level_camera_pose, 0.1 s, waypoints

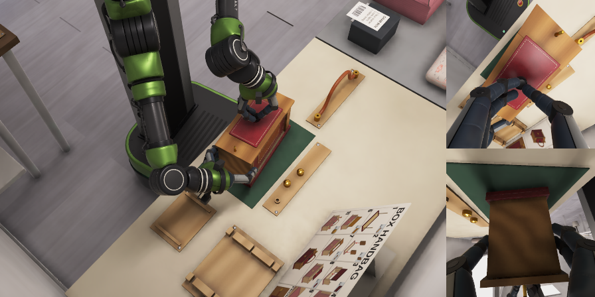R -15 1167 638, 43 59 69, -85 0 53, 94, tips 0 -55 146, 12 56 147, -12 56 147. L 43 1069 724, -1 100 0, 100 1 -1, 4, tips 0 11 146, 12 -10 146, -12 -10 146. Base. Camera 2039, -4 86 50, 100 4 0
R496792410543559569415500553094t500500500i500500500m500500500 L511767431499600500600501499004t500500500i500500500m500500500 B500500500

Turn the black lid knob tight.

R496792410543559569415500553080t500507501i500494501m500493501 L511768431500600500563500423005i500499501 B500501500
